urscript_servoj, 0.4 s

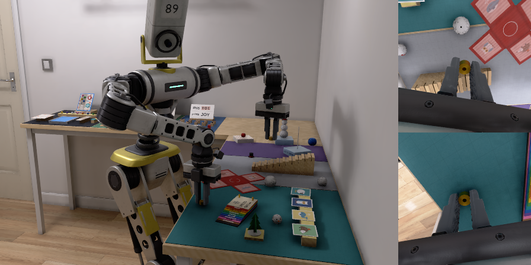R joints 88 43 -113 117 -103 69 -25, 360 -155 19, 0 0 -100, 98 20 0, 17. L joints 107 40 -105 105 102 -84 160, 429 155 179, 0 0 -100, -99 -13 0, 17. Torso joints 398. Base. Camera 1053 -1014 512, -62 75 -24, 77 63 0
servoj([1.5343, 0.7501, -1.9682, 2.0420, -1.7954, 1.2083, -0.4292]) # right
rq_move(216) # right
servoj([1.8724, 0.7041, -1.8266, 1.8391, 1.7751, -1.4607, 2.7917]) # left
rq_move(216) # left
set_torso([0.398])
set_base([0.000, 0.000, 0.0000])

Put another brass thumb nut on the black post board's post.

servoj([1.6340, 0.7206, -1.9073, 2.0173, -1.6559, 1.2816, -0.4144]) # right
rq_move(235) # right
servoj([1.8705, 0.7038, -1.8261, 1.8367, 1.7745, -1.4609, 2.7899]) # left
rq_move(236) # left
set_base([0.000, 0.000, -0.0001])
